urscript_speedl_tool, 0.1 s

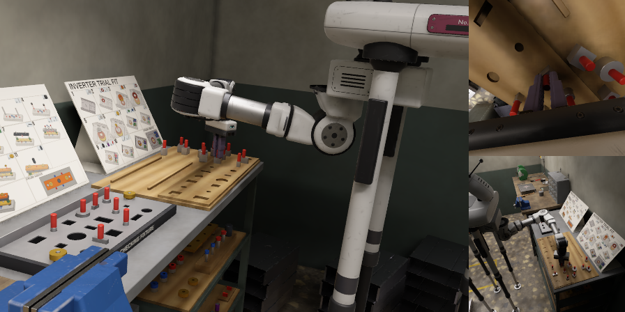R -20 383 1518, 0 100 1, -67 -1 74, 11. Camera 1294, 2 25 97, 100 -9 0

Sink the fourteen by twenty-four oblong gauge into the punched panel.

speedl(in_tool([0.016, -0.006, -0.160, 0.00, 0.00, 0.00]), a=5)
rq_move(254)
